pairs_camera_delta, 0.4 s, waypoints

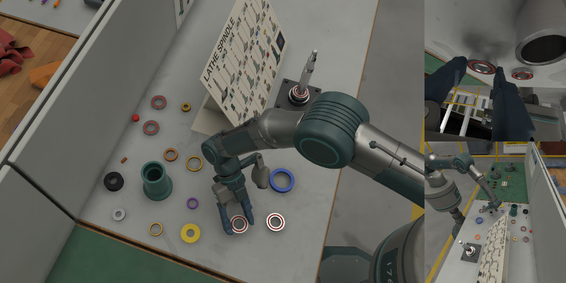R 103 228 1092, 33 85 40, 88 -44 19, 53. Base. Camera 1116, 1 -46 -89

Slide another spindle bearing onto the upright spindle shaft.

position x=+44 y=-131 z=-51 rotation rx=-1.0 ry=+12.4 rz=+21.1 grip=-8
